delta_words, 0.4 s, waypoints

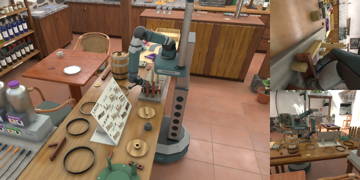R 128 988 1419, 63 76 -13, 22 -1 98, 6, tips 15 34 124, 21 55 126, 4 55 125. Base. Camera 1049, 0 57 82, 100 0 0

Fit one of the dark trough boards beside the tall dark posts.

R left 1 down 2 tipaway 0 close 6t502519493i499487495m500492497 B500500500
